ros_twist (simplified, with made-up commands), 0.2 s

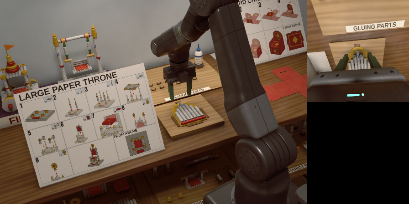R 548 -53 853, 0 0 -100, -18 -98 0, 60. Base. Camera -441 573 1628, 73 -38 -56, -50 -86 -8

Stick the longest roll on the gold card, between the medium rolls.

twist: {linear: {x: -0.054, y: 0.013, z: 0.175}, angular: {x: 0.00, y: 0.00, z: 0.00}}
gripper: {position: 0.060}
cmd_vel: {linear: {x: 0.000, y: 0.000}, angular: {z: 0.00}}
